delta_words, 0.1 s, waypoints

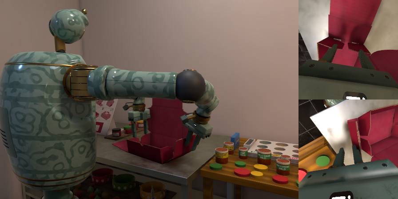R 161 327 1006, -27 92 28, -63 -39 67, 26. L -58 331 1242, 2 100 -1, 72 -1 69, 67. Base. Camera 1273, 0 12 99, 100 4 0

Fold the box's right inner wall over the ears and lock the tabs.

R left 4 away 5 tipaway 0 open 1 L left 3 down 10 away 1 cw 1 tipleft 1 open 1 B500500500
